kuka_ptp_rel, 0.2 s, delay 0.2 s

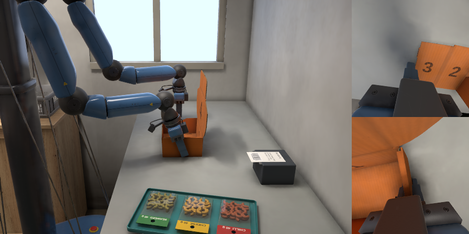R joints -19 8 83 -6 -73 19, 535 -81 21, 33 1 -94, 2 -100 0, 14. L joints 15 17 76 0 -92 -14, 523 336 32, 1 0 -100, 2 -100 0, 0. Torso joints 752. Base. Camera 493 -1216 568, 1 94 -33, 100 -1 0

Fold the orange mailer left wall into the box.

R: GRIP(11.1)
L: PTP_REL {A1 0.10, A2 0.18, A3 -1.01, A4 0.00, A5 0.82, A6 -0.10}
